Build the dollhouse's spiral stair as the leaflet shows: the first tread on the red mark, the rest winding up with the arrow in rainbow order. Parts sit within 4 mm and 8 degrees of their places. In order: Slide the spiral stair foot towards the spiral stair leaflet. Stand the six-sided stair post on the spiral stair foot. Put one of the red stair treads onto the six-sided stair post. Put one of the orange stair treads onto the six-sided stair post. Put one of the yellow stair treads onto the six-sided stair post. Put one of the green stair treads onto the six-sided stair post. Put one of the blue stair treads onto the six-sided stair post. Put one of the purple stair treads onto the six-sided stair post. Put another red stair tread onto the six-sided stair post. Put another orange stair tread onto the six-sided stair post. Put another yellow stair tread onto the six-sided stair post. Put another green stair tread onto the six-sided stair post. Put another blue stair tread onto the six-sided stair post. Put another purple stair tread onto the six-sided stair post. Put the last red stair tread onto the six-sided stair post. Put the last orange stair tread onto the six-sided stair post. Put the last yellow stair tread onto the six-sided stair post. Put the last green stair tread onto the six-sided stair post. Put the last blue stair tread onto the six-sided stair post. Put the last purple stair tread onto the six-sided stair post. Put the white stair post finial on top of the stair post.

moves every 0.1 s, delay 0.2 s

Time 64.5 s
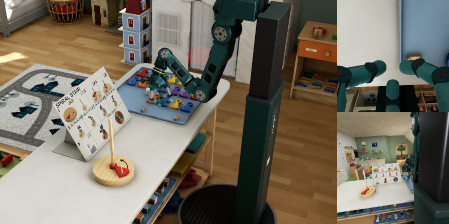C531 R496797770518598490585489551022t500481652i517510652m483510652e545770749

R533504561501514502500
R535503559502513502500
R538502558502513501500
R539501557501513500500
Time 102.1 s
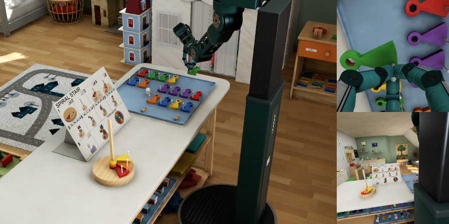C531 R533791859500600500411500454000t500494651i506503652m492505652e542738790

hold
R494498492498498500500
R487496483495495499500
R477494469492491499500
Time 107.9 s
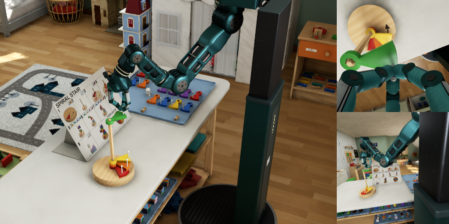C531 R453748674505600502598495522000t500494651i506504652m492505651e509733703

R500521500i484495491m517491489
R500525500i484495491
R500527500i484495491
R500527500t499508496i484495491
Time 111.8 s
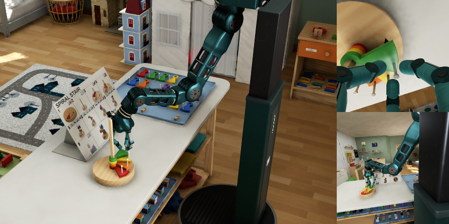C531 R454796674504600500598496522021t500481652i516509652m483510653e524748712

R510472508
R512473510
R511480509
R507490505
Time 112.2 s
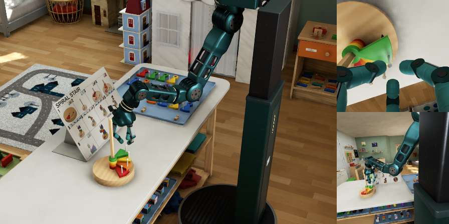C531 R456788676504600500598496522021t500481652i516510652m484510653e525748713

hold
hold
hold
R500499500
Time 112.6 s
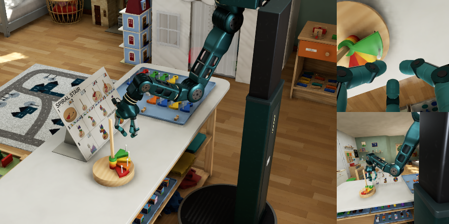C531 R459782678504600500598496522021t500481652i516510652m484510653e526749714

R500494500e499495500
R500486500e500486500
R500479500e500479500
R500477500e500478500
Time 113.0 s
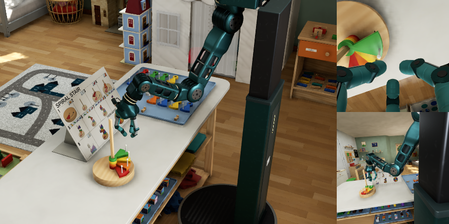C531 R459781678504600500598496522021t500481652i516510652m484510653e526748713

R500479500e500479500
R500483500e501481501
R500491501
hold
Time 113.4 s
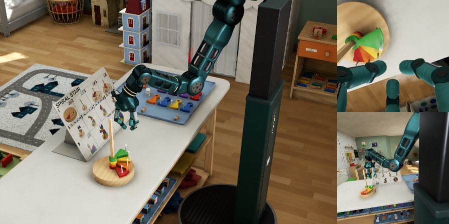C531 R459772678504600500598496522021t500481652i516510652m484510653e526739713

hold
hold
hold
R502503509500507501500
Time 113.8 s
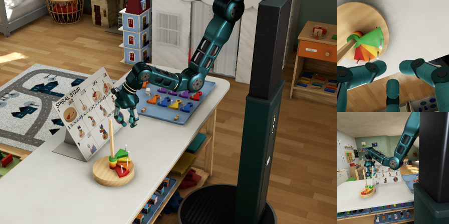C531 R459770678504600500598496522021t500481652i516510652m484510653e526737714

R506506521501516501500
R510510538502529502500
R513513551502540503500
R516516559501547505500
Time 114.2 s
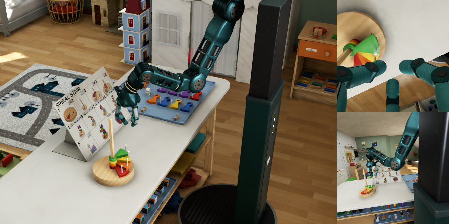C531 R460771683503600500599497510021t500481652i516510652m484510653e528738715

R517516563501550505500
R516516564500551505500
R516516564500551506500
R516517564499551506500
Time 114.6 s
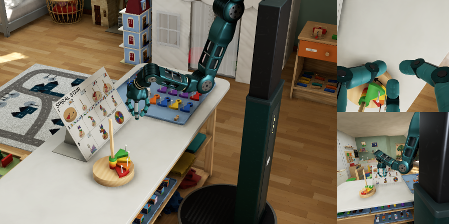C531 R467777707497600501584503446021t500481652i516510652m484510653e538744724

R516517564498550506500
R516517564498550506500
R516517565497551506500
R516516565496551506500
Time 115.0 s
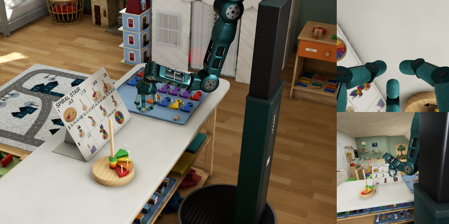C531 R474785739488599503514504401021t500481652i516510652m484510653e545746732

R517516564495550506500
R517517564494550507500
R516517564493550508500
R516516564492549508500
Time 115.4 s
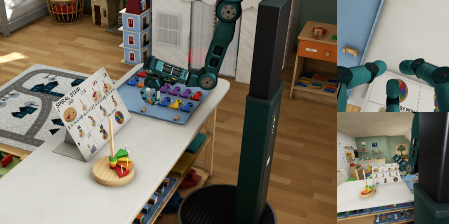C531 R481792767482598506442494419021t500481652i516510652m484510653e546747738

R516516563492548507500
R514518559491545503500
R512519552490539498500
R508517536492526492500
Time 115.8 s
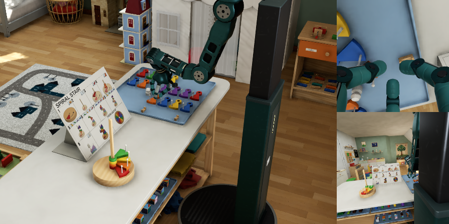C531 R488800795476597510404479480021t500481652i516510652m484510653e541745749

R504514519493514488500
R501511508494507487500
R500507501496502489500
R501503498497500493500
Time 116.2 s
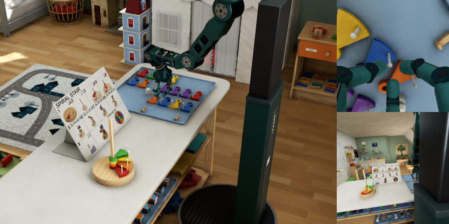C531 R491807808491600503402491516021t500481652i516510652m484510653e529736765

hold
hold
hold
R500510500t500505500i496498500m505497500
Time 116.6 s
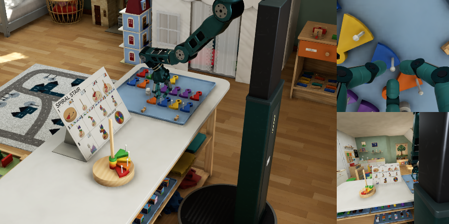C531 R491809808500600500402500518021t500481652i516510652m484510653e522729771

R499518500
R499514500500501500500t500505500i495497500
Rt500505500i495497500m505497500
Rt500505500i495497500m505497500
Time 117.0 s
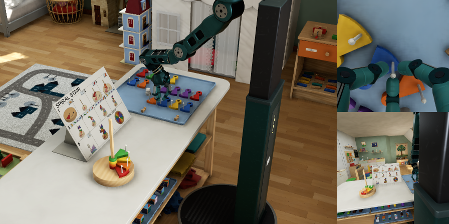C531 R491813808500600500402500518013t500485652i514508653m487507653e520727773

R501498500t500505500i495497500m505497500
R500495500t500505500i495497500m505497500
R499491501t500505500i495497500m505497500
R496485505t500504498i494496496m507496496
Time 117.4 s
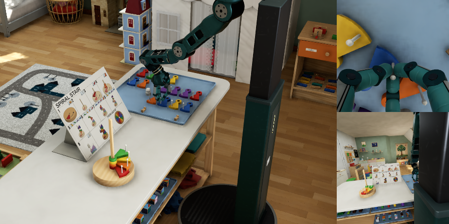C531 R491813808500600500402500518003t500491653i509505653m492505653e519726773

R492481508t500508494i488493491m513493490
R490484510t500513491i483490487m518490486
R491490509t500512492m516491488
R494495506i485491489
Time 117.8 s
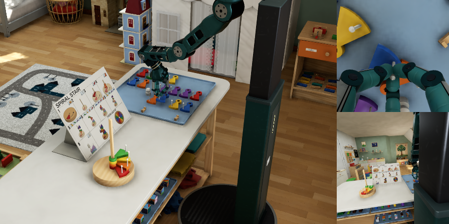C531 R489808810500600500402500518000t500492653i507504653m493504653e519726773

Rt500511494
Ri485491490
hold
R499499499501499500500
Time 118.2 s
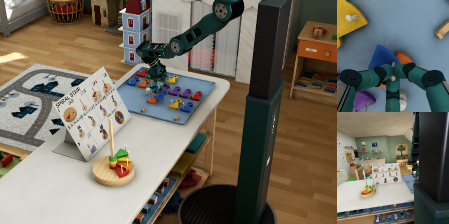C531 R487805812500600500402500518000t500492651i507504652m494504652e516722776

R492494499501496501500
R483488497502492503500
R471481490505485506500
R463476479508478508500
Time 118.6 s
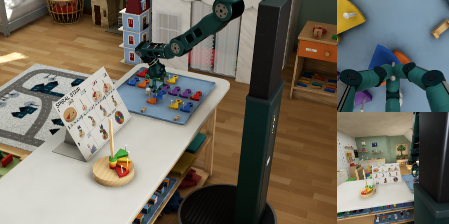C531 R484803812498600501401498514000t500492652i507504652m494504652e516723775

R466477463508471508500
R475482449507465506500
R487488439506462502500
R495491435504460498500
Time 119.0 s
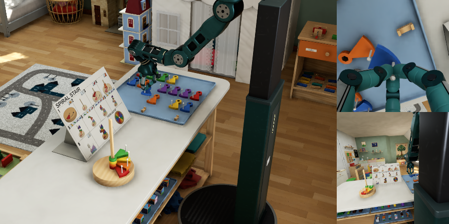C531 R470794800486599508403488477000t500492652i507504652m494504652e518731763

R502490434502457494500
R505486436502456491500
R504479439502455490500
R502472441501455490500
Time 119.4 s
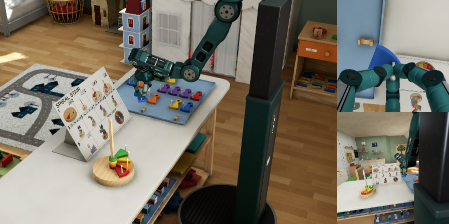C531 R468789776485599505429493430000t500492652i507504652m494504652e527740745

R499466445501456492500
R495462447500458494500
R492460448498460496500
R490460449497461496500
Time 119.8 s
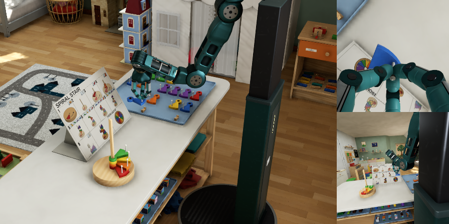C531 R469775747498600503496503400000t500492652i507504652m494503652e531742734

R490461448497461496500
R489463446497460497500
R489466445496460497500
R489469444496459497500
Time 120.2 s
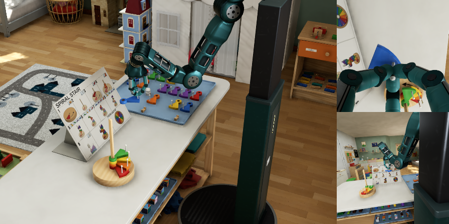C531 R465758724503600500553498415000t500492652i507504652m494503652e525739726

R487473442497459499500
R485476442497460501500
R485480445497463502500i485490490m514491490
R487485451497469503500i485490490m514491490
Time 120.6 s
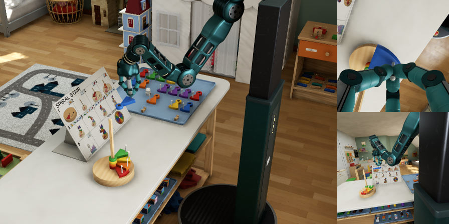C531 R461746702506600499589494455000t500492652i507504652m494503652e517732715

R491492465497479503500i486490490m514491490
R496498480498488502500i486490490m514491490
R498500492i486490490m514491490
R499501499499499500500i486490490m514491490
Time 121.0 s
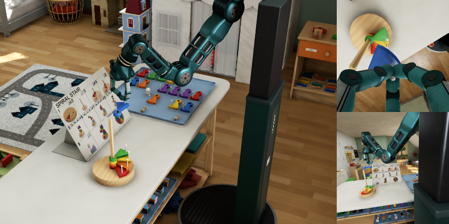C531 R455739680503600499600497502000t500492652i507504652m494504652e513725706

R500501501i486490490m514490490
R500501501499501500500i486490490m514490490
R500500500i486490490m514490490
Ri486490490m514490490
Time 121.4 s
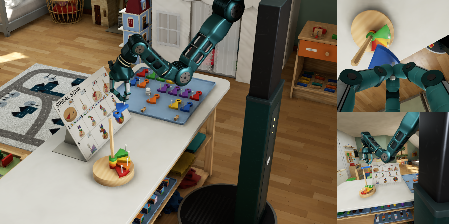C531 R455740678503600498600497505000t500492652i507504652m494504652e513725706

R499500500i486490490m514490490
R492500501i486490490m514490490
R485500502i486490490m514490490
R484501502500500501500i486490490m514490490
R487502502i486490490m514490490
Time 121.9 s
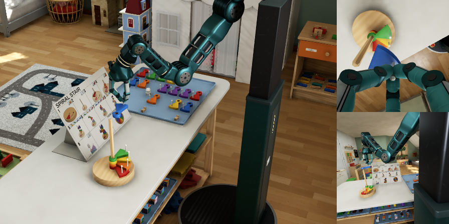C531 R454740678503600497600497504000t500492652i507504652m494504652e512725706

R493503501i486490490m514490490
R498505501i486490490m514490490
R500507500i486489490m514490490
R500508500i486489490m514490490
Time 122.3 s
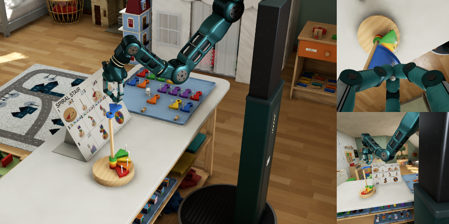C531 R448741679502600498600498504000t500492652i507504652m494504652e510723707

R500509500i486489490m514490490
R500509500i486489490m514490490
R500510500i486489490m514490490
R501511500t500512493i486489490m514490490
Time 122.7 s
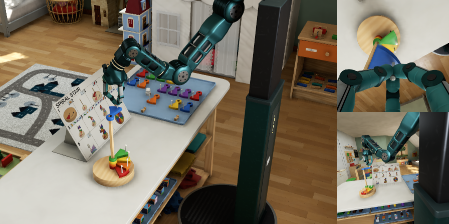C531 R448744679502600498600498504000t500492652i507504652m494504652e511724707

R501507501i486489490m514490490
R500502500i486489490m514490490
Ri486489490m514490490
Ri486489490m514490490
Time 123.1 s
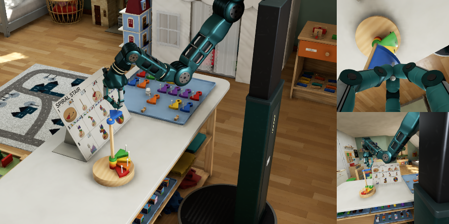C531 R448748679502600498600498504000t500492652i507504652m494504652e513726708

R500500500i486489490m514490490
R500503500i486489490m514490490
R500508500i486489490m514490490
R500515500i486489490m514490490
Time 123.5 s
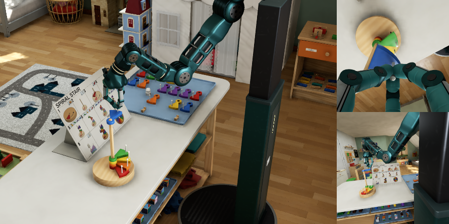C531 R448748679502600498600498504000t500492651i507504652m494504652e513726708

R500521500i486489490m514490490
R500524500i486489490m514490490
R500524500i486489490m514490490
R500526500499500501500i486489490m514490490
